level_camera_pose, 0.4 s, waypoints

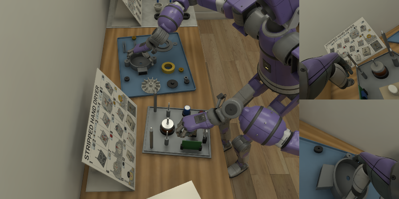R -64 1005 1082, 0 100 0, -94 0 33, 96, tips 15 -22 117, 21 116 117, 4 118 118, -12 114 117. L 126 894 552, -26 97 -2, 96 26 11, 12, tips 15 -33 124, 23 -60 125, 6 -60 126, -10 -40 66. Base. Camera 1027, -1 78 63, 100 1 0
R484751520500600500406500533096t500500500i500500500m500500500r500500500 L531724388474597498596526511012t500500500i500500500m500500500r500500500 B500500500

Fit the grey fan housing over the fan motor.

R484750520500600500406500533096t500510504i500492504m500495503r500498501 Li500500501m500501499
